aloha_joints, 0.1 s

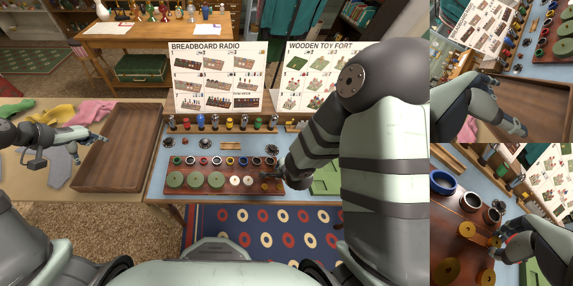R joints 132 -2 3 137 18 38 30, 411 -238 814, 0 1 -100, 94 -34 0, 17, tips 13 24 104, 21 54 106, 5 53 105, -9 36 47. L joints 150 11 -58 116 -62 -18 -54, 403 387 975, 0 0 -100, -86 50 0, 61, tips 12 11 103, 13 -89 104, 5 -36 62, -9 -34 55. Torso joints 671. Base. Camera 126 2 1397, 59 1 -80, 2 -100 0
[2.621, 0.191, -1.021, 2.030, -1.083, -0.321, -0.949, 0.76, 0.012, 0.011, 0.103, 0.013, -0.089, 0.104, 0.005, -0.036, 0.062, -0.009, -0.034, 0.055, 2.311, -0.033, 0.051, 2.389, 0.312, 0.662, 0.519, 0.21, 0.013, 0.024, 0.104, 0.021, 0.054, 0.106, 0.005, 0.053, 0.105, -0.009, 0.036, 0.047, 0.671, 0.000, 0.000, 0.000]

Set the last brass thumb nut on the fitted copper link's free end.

[2.620, 0.193, -1.021, 2.031, -1.083, -0.319, -0.951, 0.76, 0.012, 0.011, 0.103, 0.013, -0.090, 0.104, 0.005, -0.036, 0.062, -0.009, -0.034, 0.055, 2.284, -0.148, 0.181, 2.338, 0.586, 0.439, 1.041, 0.02, 0.016, 0.042, 0.099, 0.018, 0.041, 0.102, 0.005, 0.046, 0.102, -0.009, 0.036, 0.047, 0.671, 0.000, 0.000, 0.000]
